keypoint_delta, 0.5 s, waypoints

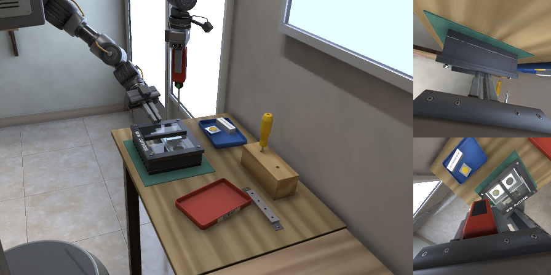R -60 405 1123, 0 100 0, -10 0 -100, 42. L -131 583 1099, 56 45 -70, 78 0 62, 7. Base. Camera 658, 3 50 86, 100 -6 0

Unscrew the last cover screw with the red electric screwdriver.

R500531500500501490501501510 L499505500502504505495504499 B500500500
